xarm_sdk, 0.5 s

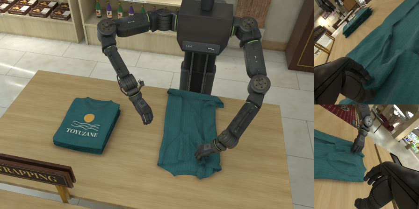R 502 -215 993, 0 0 -100, 55 84 0, 41, tips 13 12 104, 18 66 105, 3 66 105, -11 67 103, -23 69 92. L 557 91 830, 0 1 -100, -6 100 1, 19, tips 13 -23 105, 18 -54 105, 3 -54 105, -11 -53 103, -24 -58 92. Base. Camera 1432 15 2055, -69 -13 -71, -20 98 1
right.set_servo_cartesian([501.9, -215.1, 992.6, 179.9, 0.0, 147.0])
right.set_gripper_position(432)
right.move_thumb(12.6, 12.4, 104.5)
right.move_index(17.9, 65.9, 105.4)
right.move_middle(3.4, 66.0, 105.2)
right.move_ring(-10.6, 67.4, 102.5)
right.move_little(-23.2, 68.6, 91.8)
left.set_servo_cartesian([556.7, 91.3, 830.4, 179.6, -0.1, -176.8])
left.set_gripper_position(202)
left.move_thumb(13.2, -22.6, 104.6)
left.move_index(17.8, -54.4, 105.4)
left.move_middle(3.4, -54.3, 105.4)
left.move_ring(-10.6, -53.3, 102.7)
left.move_little(-23.5, -58.1, 91.9)
base.move(0.0, 0.0, 0.0)

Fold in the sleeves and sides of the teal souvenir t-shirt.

right.set_servo_cartesian([501.9, -215.2, 992.6, 179.9, 0.0, 147.0])
right.set_gripper_position(431)
right.move_thumb(12.8, 11.8, 104.5)
right.move_middle(3.4, 65.9, 105.2)
right.move_ring(-10.6, 67.2, 102.5)
left.set_servo_cartesian([557.1, 91.4, 829.6, 179.6, -0.1, -176.8])
left.set_gripper_position(22)
left.move_thumb(12.5, -31.1, 104.6)
left.move_index(17.8, -43.9, 105.6)
left.move_middle(3.4, -44.9, 105.5)
left.move_ring(-10.6, -42.9, 102.0)
left.move_little(-22.7, -46.9, 92.0)
